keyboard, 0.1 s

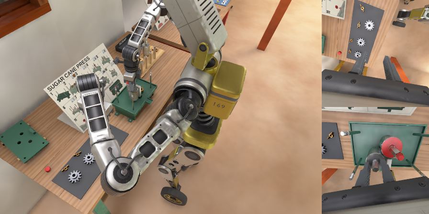R -108 788 745, -1 100 0, 22 0 97, 26. L -198 668 436, 0 100 0, 92 0 -40, 42. Base. Camera 975, 4 79 61, 100 -5 0

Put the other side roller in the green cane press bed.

R> r5
